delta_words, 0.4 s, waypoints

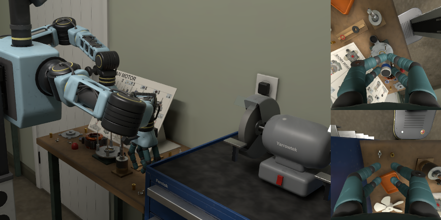R -50 616 1228, 0 100 0, -69 -1 72, 19, tips 19 -18 131, 19 18 131, -19 18 131, -19 -18 131. L -199 527 1431, -2 100 0, -95 -2 -31, 0, tips 19 9 127, 19 -4 126, -19 -18 131, -19 18 130. Base. Camera 705, 1 32 95, 100 -3 0

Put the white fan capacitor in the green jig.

R right 0 tipaway 0 close 1t500500500i500499500m500500500r500500500 L right 65 down 56 near 33 ccw 11 tipright 1 open 15t500508503i500489504m500503499r500497499 B500500500
